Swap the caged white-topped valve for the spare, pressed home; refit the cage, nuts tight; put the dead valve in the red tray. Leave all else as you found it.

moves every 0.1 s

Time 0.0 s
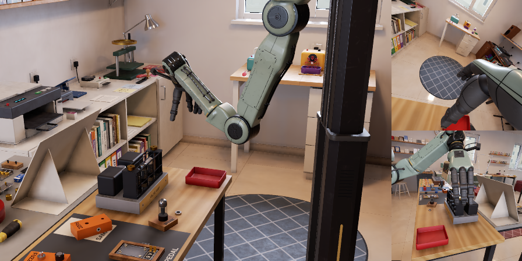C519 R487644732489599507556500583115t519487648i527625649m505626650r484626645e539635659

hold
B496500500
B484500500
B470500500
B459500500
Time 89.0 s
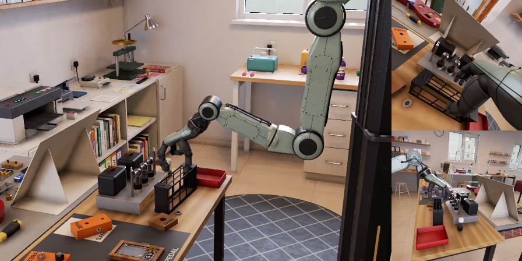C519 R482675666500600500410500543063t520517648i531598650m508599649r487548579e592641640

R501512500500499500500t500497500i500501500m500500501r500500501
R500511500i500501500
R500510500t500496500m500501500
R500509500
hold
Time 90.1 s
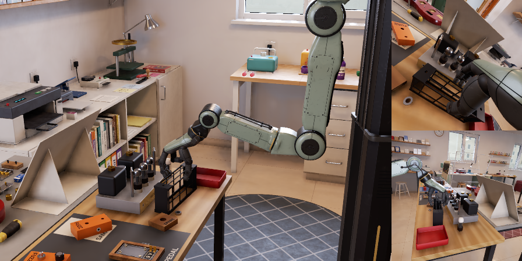C519 R482682666500600500409500542057t520518649i531594650m508594650r487548580e594641639

Rt500504500i500495500m500495500
Rt500499500i500495500m500495500
Rt500503500i500499500m500499500
Rt500511499i499496500m500496499r500500497
Rt501520497i499493499m500494498r500500496
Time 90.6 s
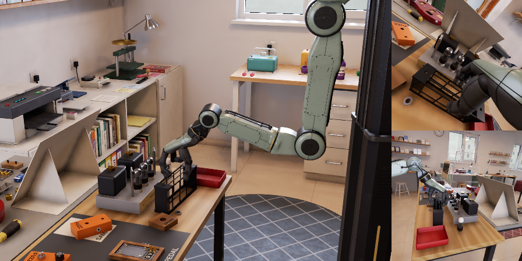C519 R482682666500600500409500542053t520520649i531591650m508591650r487548579e594641639

Rt501519497i499491499m500492498
Rt501520496i499489498m499489497r500500497
Rr500500497
Rr500500497
Rr500501497
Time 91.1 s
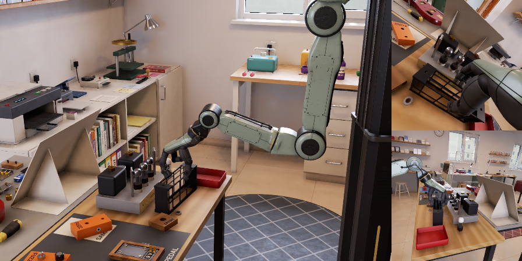C519 R482682666500600500409500542050t519521648i530590650m508590650r487548573e594641639

Rm500490498r500501497
R500495500
R500487500r500501497
R500475500
R500462500
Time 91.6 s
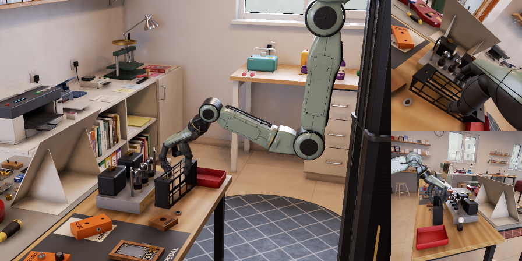C519 R482674666500600500409500542050t519521648i530590650m508590650r487550569e593641640

R500454500r500502499
R499450500
R499449500500500500500
R498448500501500502500
R495453501502499506500
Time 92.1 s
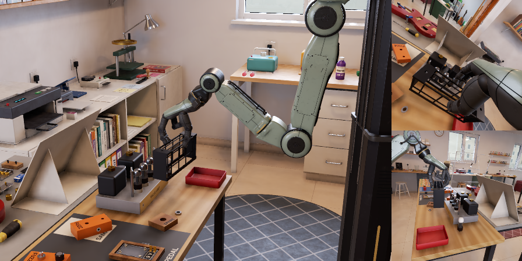C519 R481647666497600501409497542050t519521648i530590650m508590650r487552568e583640642

R490462501503498511500
R486473502504498515500
R482483503505498517500
R475489504504497514500
R465493506503495508500
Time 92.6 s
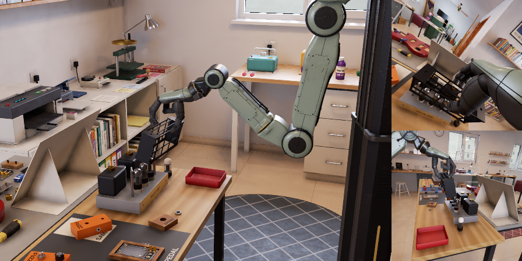C519 R470636668472596507411471536050t519521648i530590650m508590650r487552568e584640642

R460497507501495499500
R464500506498497490500
R471501505496498485500
R478503504496497484500
R484513503497498486500
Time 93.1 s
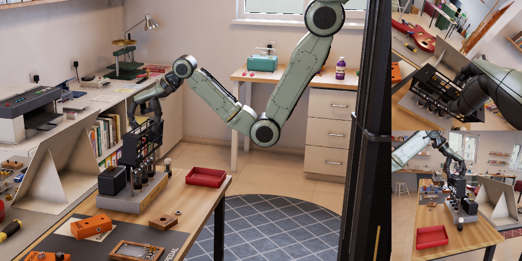C519 R454638670493600501405493531050t519521648i530590650m508590650r487552568e558633648

R490527502498499491500
R495535501499499495500
R499534500
R501530500
R502528500
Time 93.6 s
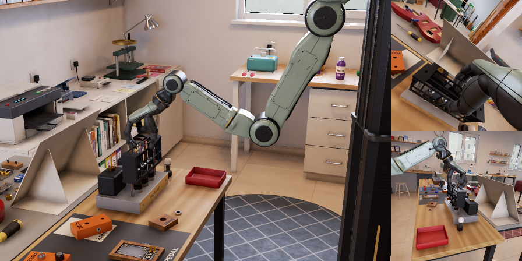C519 R452656671501600500405501530050t519521648i530590650m508590650r487552568e558633648

R501524500
R500519500
R500511500
R501504500
hold
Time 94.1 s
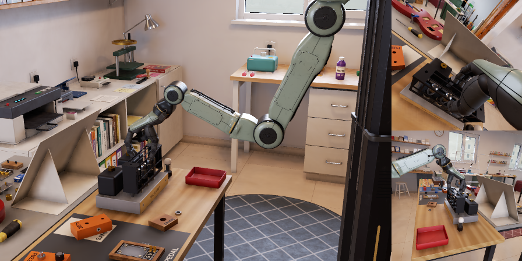C519 R452664671500600500405500530050t519521648i530590650m508590650r487552568e561634647

hold
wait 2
R500500500
R500502500
R501503499501501500500
R501504499
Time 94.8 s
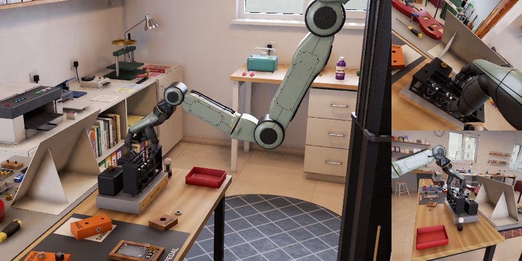C519 R452665671500600501405500531050t519521648i530590650m508590650r487552568e562634647

R500504500
R500504500
R500504500
R500505500
R500505500
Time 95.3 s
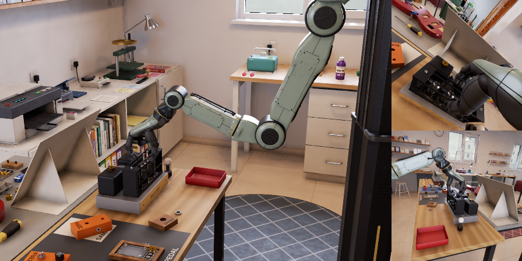C519 R452668671500600501405500531050t519521648i530590650m508590650r487552568e562635647

R500504499
R500501500500500501500
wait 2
R500501500t502517498i500492499m500491498
Rt501507499i500496499m500496499
Rt500500499i500501500m500501500
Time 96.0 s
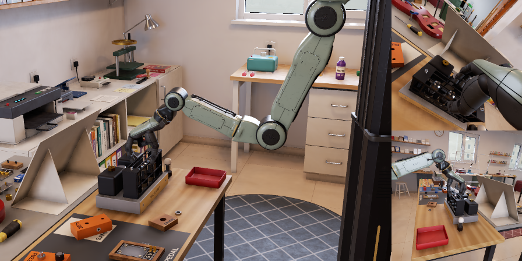C519 R452669671499600501405499531052t519520648i531591650m508591650r487552568e563635647

Rt500499500
Ri500501500m500501500
Rt500500501i500501500m500501500
Rt500499500i500502500m500502500
Rt500495500i500506500m500507500r500499502
Rt500494500i500506500r500497507
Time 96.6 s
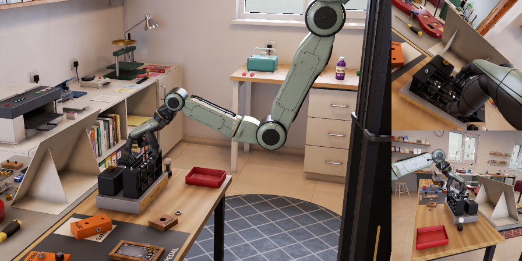C519 R452669671500600501405499531061t519516649i531596650m508597650r487551569e563635646

Rt500497500r500497508
Rr500498508
Rr500499505
Rr500500503
hold
Rr500500501
hold
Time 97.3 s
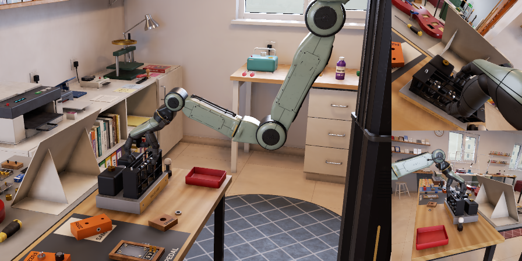C519 R452669671500600501405499531066t519514649i531598650m508599650r487548579e563635646

hold
R500492500
R499484499500499500500
R492481496500494500500
R484482494500489499500
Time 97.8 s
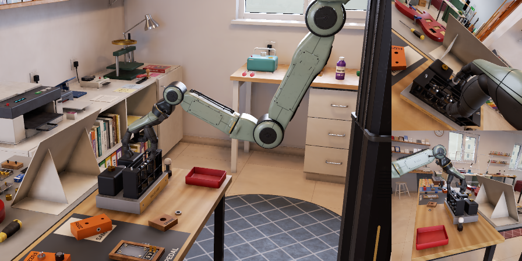C519 R450662669499600501403499525066t519514649i531598650m508599650r487548579e561634647

R477488493500486500500
R474497491500485500500
R474501490499484500500
R474500490499483500500
R475500491500483500500
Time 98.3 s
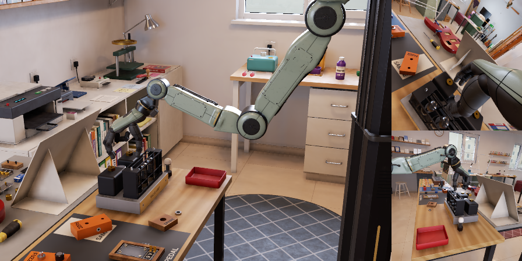C519 R436661664500600501400500495066t519514649i531598650m508599650r487548579e547627650

R475501491500484500500
R477501491499486501500
R480500492499488501500
R487500495499491501500
R492500497500494500500
